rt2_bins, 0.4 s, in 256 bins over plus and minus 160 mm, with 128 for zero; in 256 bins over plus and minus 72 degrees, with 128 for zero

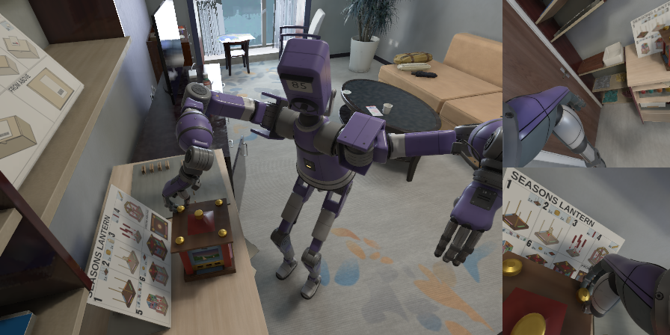R 566 -197 209, -3 3 -100, 64 -76 -4, 16, tips 6 30 123, 24 63 125, 5 59 123, -10 43 56. L 300 500 368, 0 0 -100, -100 0 0, 96, tips 15 12 123, 21 -106 124, 4 -106 125, -13 -107 122. Base. Camera 860 422 893, -57 -53 -63, -66 75 -4

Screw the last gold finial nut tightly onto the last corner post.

0 128 128 128 128 128 128 172 132 121 128 128 133 128 128 137 129 128 127 132 128 128 128 128 128 128 0 128 128 128 128 128 128 128 128 128 128 128 128 128 128 128
